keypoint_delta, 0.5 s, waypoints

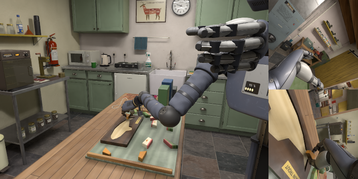R -36 484 1141, 3 81 58, -100 -2 8, 8, tips 15 31 124, 15 65 125, 7 45 63, -10 42 56, -22 42 51. L 105 -12 312, -99 1 13, 13 -12 98, 96, tips 15 12 123, 21 -106 124, 4 -106 125, -13 -107 122, -28 -104 102. Base. Camera 1358, 0 26 97, 100 -1 0

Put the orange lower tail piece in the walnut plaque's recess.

R495510508492499500509499499t501510497i501489497m500500500r500500500l501499500 L500500500 B500500500
